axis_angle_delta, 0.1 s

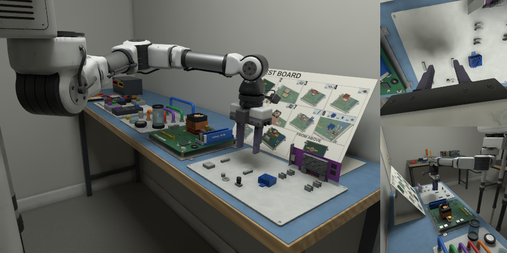R 712 -87 68, 1 0 -100, 9 -100 0, 47. Base. Camera 147 -606 353, 55 79 -29, 82 -57 1

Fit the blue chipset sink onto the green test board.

position: -1.2 -5.2 -1.0; rotation: -0.24 0.26 0.94 1.6
base: 0.0 0.0 0.0
